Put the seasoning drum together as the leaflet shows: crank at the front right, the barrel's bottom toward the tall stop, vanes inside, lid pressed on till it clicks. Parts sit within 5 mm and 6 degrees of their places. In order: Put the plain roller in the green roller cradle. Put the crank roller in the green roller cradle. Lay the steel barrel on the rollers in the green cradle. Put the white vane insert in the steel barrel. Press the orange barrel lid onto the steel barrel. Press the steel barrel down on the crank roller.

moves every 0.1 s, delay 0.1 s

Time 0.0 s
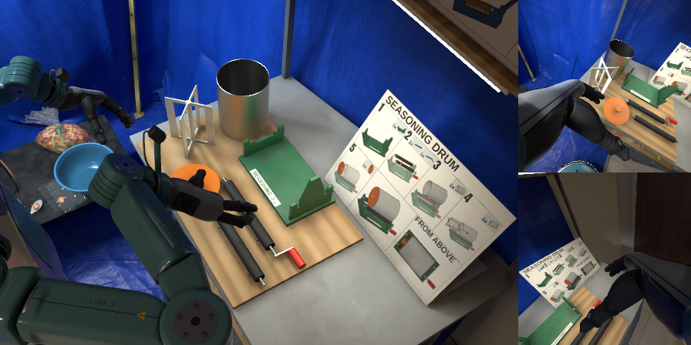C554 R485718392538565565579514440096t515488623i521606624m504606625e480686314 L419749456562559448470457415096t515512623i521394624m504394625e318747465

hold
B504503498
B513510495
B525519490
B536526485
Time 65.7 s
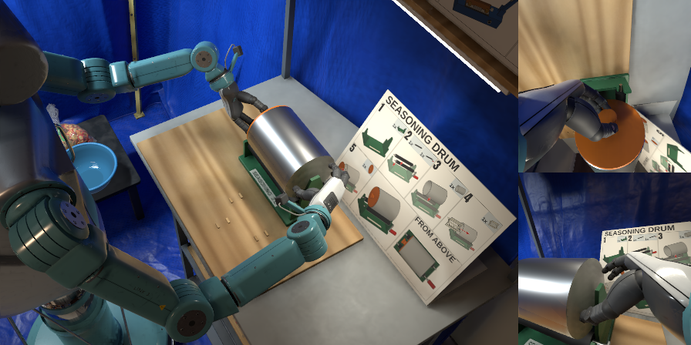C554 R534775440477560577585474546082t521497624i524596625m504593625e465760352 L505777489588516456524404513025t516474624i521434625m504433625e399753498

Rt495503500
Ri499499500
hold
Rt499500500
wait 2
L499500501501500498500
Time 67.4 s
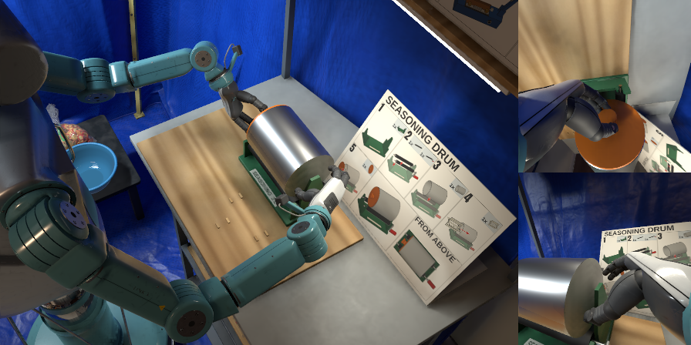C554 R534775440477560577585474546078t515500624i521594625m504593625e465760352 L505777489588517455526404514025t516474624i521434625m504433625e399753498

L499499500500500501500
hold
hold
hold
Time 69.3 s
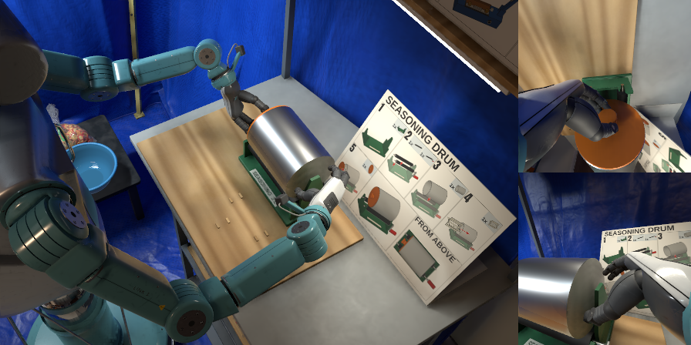C554 R534775440477560577585474546078t515500624i521594625m504593625e465760352 L505777488587520455530406516025t516474624i522434625m504433625e401752498

L500499500498500503500
L500499500
hold
hold
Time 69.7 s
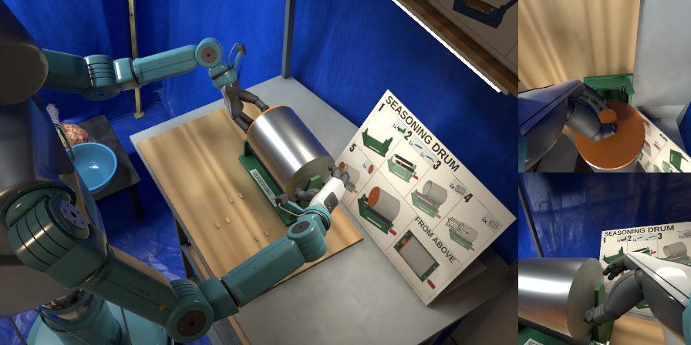C554 R534775440477560577585474546078t515500624i521594625m504593625e465760352 L505777488587521455532407517025t516474624i522434625m504433625e402751498

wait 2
Lt497514500i500490500m500490500
Lt497519499i499491499m500491499
Lt497520499m501492498
Lt498512499i499489499m500489499
Lt499501500i500492501m500494501
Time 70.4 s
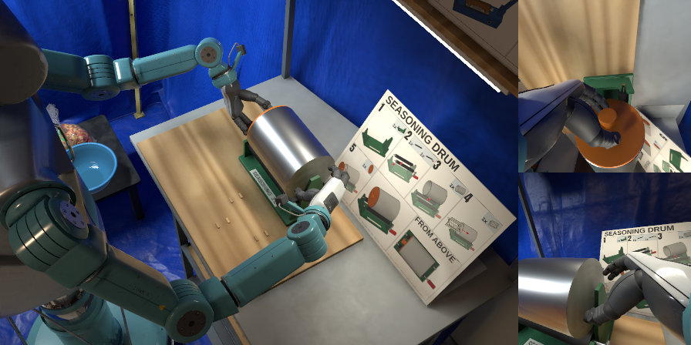C554 R534775440477560577585474546078t515500624i521594625m504593625e465760352 L505777488587521455532407517054t513492623i521424624m504422623e402751498

Lt500495501i501496502m500497502
hold
hold
Lt500498500i500501500
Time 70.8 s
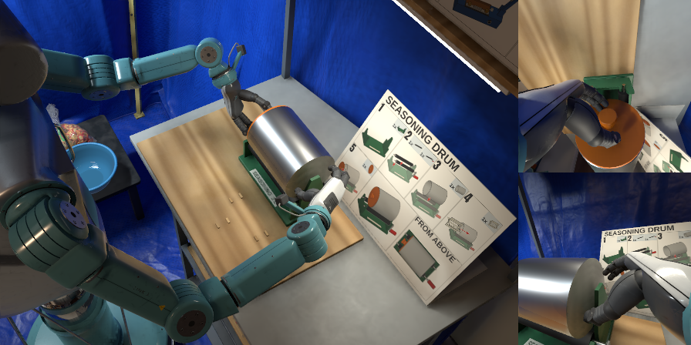C554 R534775440477560577585474546078t515500624i521594625m504593625e465760352 L505777488587521455532407517052t513487624i521420626m504419625e402751498

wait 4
L500501501
hold
hold
hold
R504496494 L495498508
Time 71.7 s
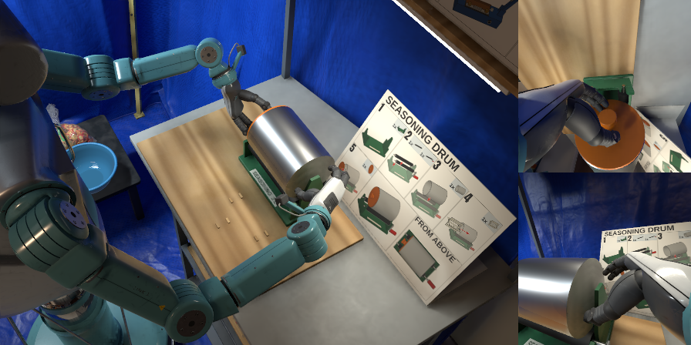C554 R534775440477560577585474546078t515500624i521594625m504593625e465760352 L505777489587521455532407517052t513487624i521420626m504419625e402751498

R507491486 L488496516
R507481477 L478490524e482501519
R505471471 L471484528
R503463468 L466480528
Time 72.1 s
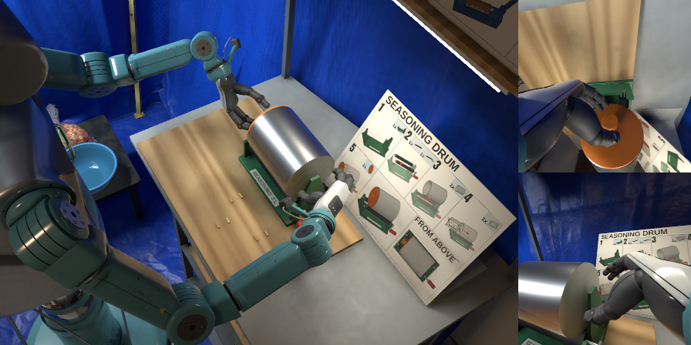C554 R537769432477560577585474545078t515500624i521594625m504593625e467757346 L498774497587521455532407517052t513487624i521420626m504419625e395751505

R500463469 L467479525
R499472478 L476484518
R499484488 L487491510
R500494496 L495497504
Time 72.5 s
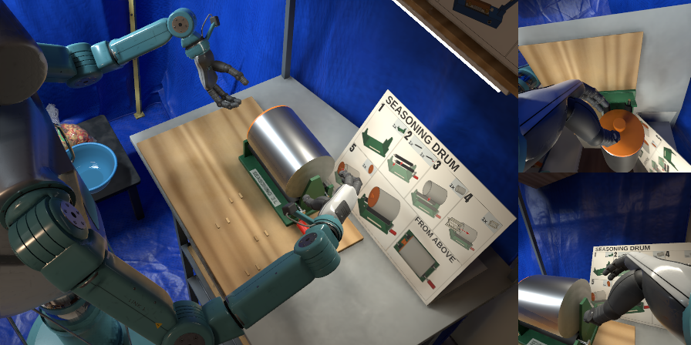C554 R537756421477560577585474545078t515500624i521594625m504593625e468753338 L486766506587521455532407517052t513487624i521420626m504419625e387752511

hold
hold
hold
hold
R500512500499500500500
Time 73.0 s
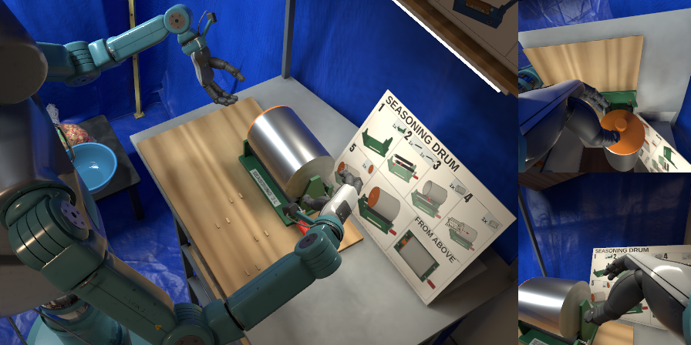C554 R537755421477560577585474546078t515500624i521594625m504593625e468753338 L486766506587521455532407517052t513487624i521420626m504419625e386752511

R499525501497500499500
R499539502495500498500
R499548503494500497500
R498553503494500497500
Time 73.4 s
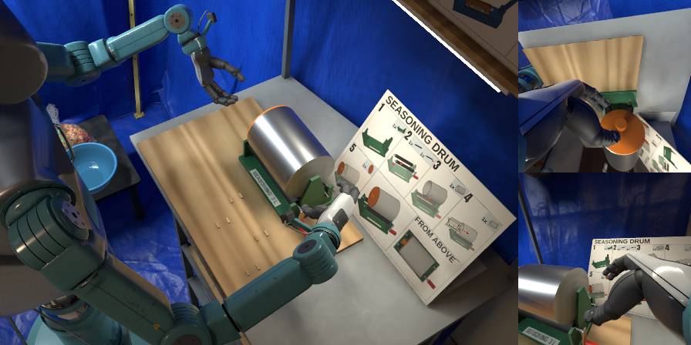C554 R536770421479565573584475547078t515500624i521594625m504593625e465757340 L486766506587521455532407517052t513487624i521420626m504419625e386752511

R498553503494500498500
R498550503494500498500
R499546504495500498500
R499538505
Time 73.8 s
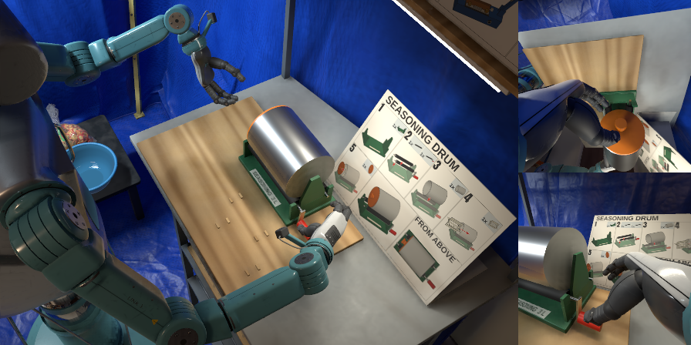C554 R536792423480571568583476550078t515500624i521594625m504593625e462761345 L486766506587521455532407517052t513487624i521420626m504419625e386752511

R500529505498501499500
R502519504
R504511504
R505505503500500500500
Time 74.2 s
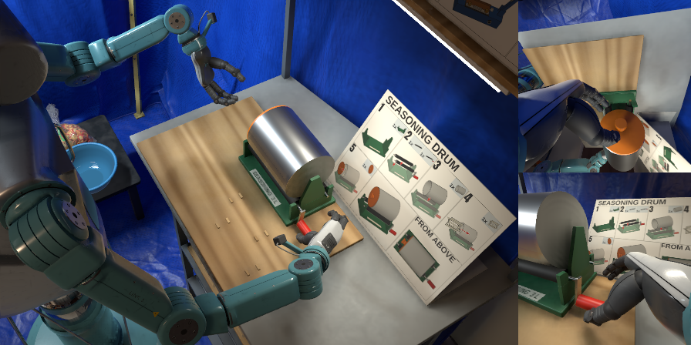C554 R537801425481572567584476549078t515500624i521594625m504593625e462762351 L486766506587521455532407517052t513487624i521420626m504419625e386752511

R504501503
R504500502
R503500502
hold
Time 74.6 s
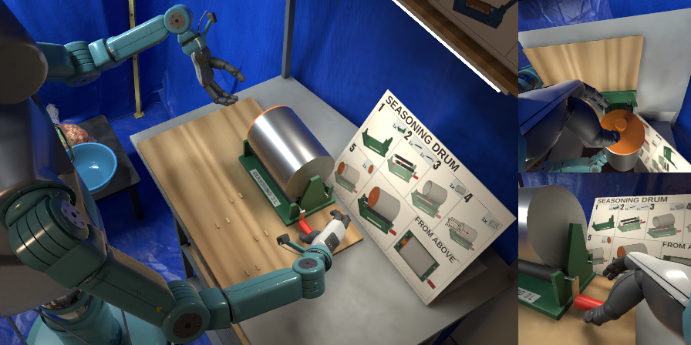C554 R538802426481572567584476549078t515500624i521594625m504593625e464761353 L486766506587521455532407517052t513487624i521420626m504419625e386752511

R501500501
R501500500
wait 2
Rt500501500
Rt500501501
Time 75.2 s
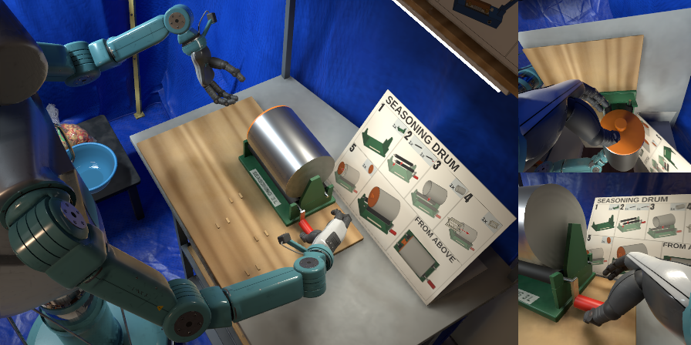C554 R538802426481572567584476549079t515499624i521594625m504593625e464760353 L486766506587521455532407517052t513487624i521420626m504419625e386752511

hold
Rt500502501
hold
hold
R498499498
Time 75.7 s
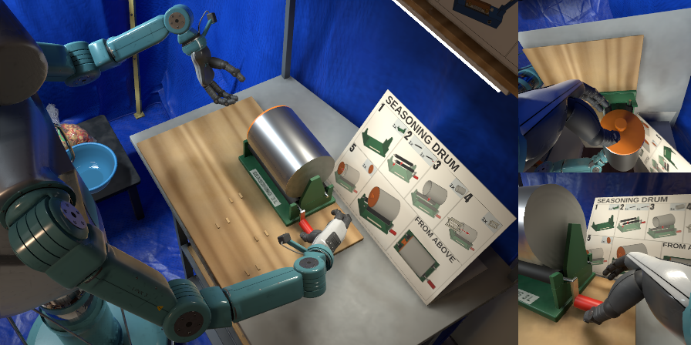C554 R538802426481572567584476549078t515500625i521594625m504593625e464760353 L486766506587521455532407517052t513487624i521420626m504419625e386752511

R495496494
R496487487
R499477480t500500499
R504467474
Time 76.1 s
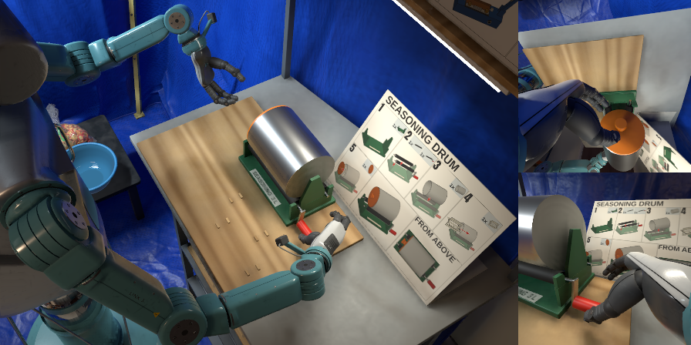C554 R537796420482572567584476549077t515501625i521594625m504593625e462761346 L486766506587521455532407517052t513487624i521420626m504419625e386752511

R508461470
R510460470t500499500
R509464474
R506476483
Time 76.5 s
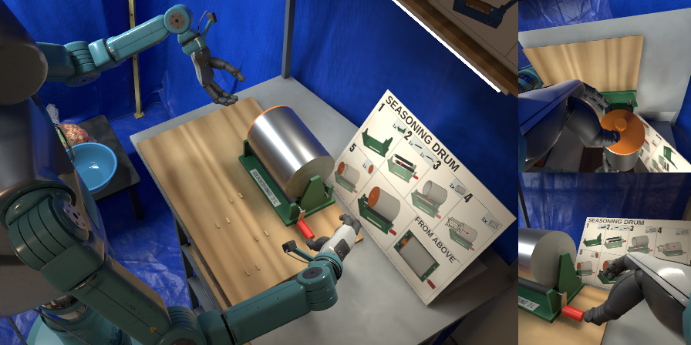C554 R541780408482572566584476549078t515500624i521594625m504593625e464756336 L486766506587521455532407517052t513487624i521420626m504419625e386752511

R503488491
R501496496
hold
R500500500
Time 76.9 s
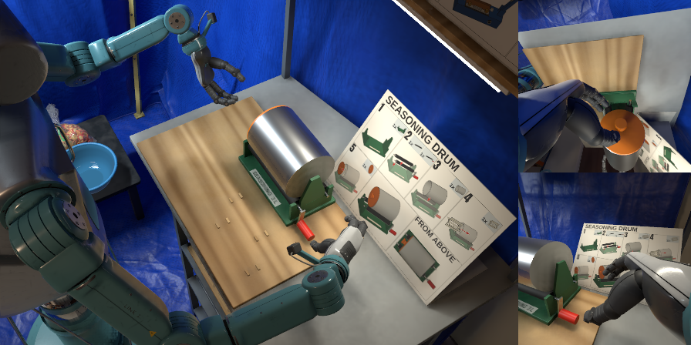C554 R542777406481572567584476549078t515500624i521594625m504593625e465754334 L486766506587521455532407517052t513487624i521420626m504419625e386752511

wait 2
R488500502
R474500504499500499500
R460499505498500498500
R450499507497501498500
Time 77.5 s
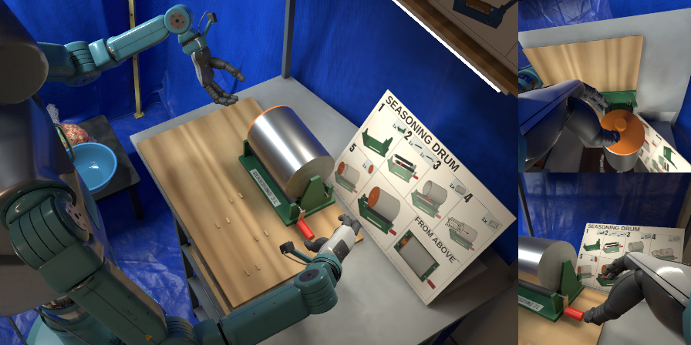C554 R534777407482573566584476549078t515500624i521594625m504593625e458757328 L486766506587521455532407517052t513487624i521420626m504419625e386752511

R446500510497501499500
R448499514498500499500
R455499525
R462500536
